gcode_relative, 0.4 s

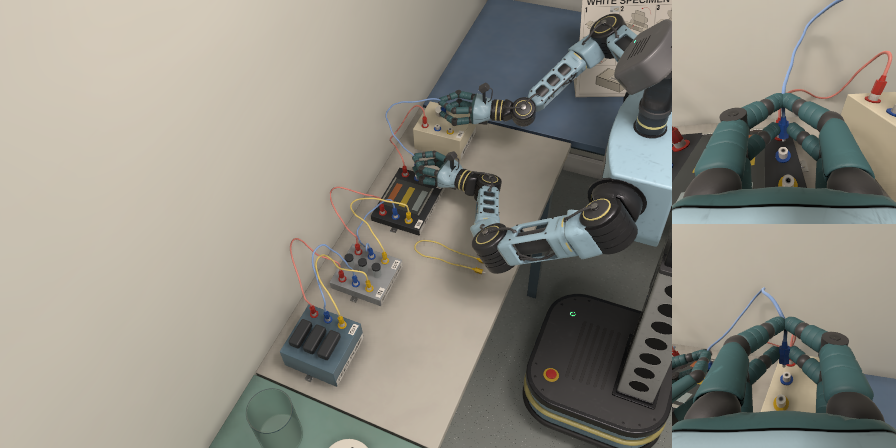R 606 -189 179, 98 20 -2, 20 -98 0, 0, tips 19 -5 132, 19 7 132, -19 11 131, -19 -10 130. L 626 -36 95, 99 -16 -2, -16 -99 0, 0, tips 19 4 131, 19 -6 131, -19 -11 130, -19 10 130. Base. Camera 1 1263 1615, 38 -51 -77, -88 -45 -13

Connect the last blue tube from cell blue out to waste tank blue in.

T2 G91 G1 X1.2 Y0.6 Z-15.3 A-0.1 B-0.2 C0.5 S0.0
